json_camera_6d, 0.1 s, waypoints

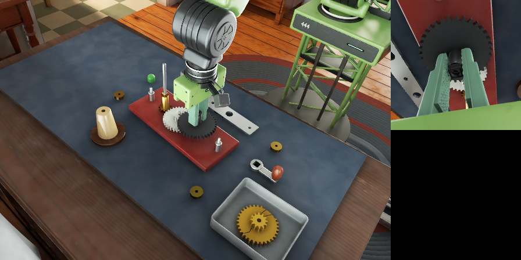R 4 -20 750, -5 69 73, -70 50 -52, 17. Camera 606, 5 -69 -73
{"arm": {"position": [0.004, -0.020, 0.750], "rotation": [0.714, 0.533, -0.454, -0.699, 0.496, -0.516], "gripper": 0.017}}

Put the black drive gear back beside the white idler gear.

{"arm": {"position": [0.003, -0.013, 0.758], "rotation": [0.713, 0.536, -0.453, -0.699, 0.493, -0.518], "gripper": 0.000}}
